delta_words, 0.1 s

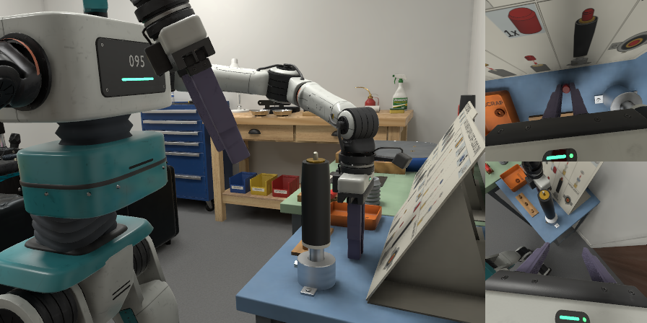R -22 89 533, 37 93 10, 25 0 -97, 84. L 216 352 757, 0 100 0, -44 0 -90, 20. Base. Camera 1167, -1 20 98, 100 4 0

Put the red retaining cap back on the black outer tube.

L up 11 tipaway 0 close 20 B500500500
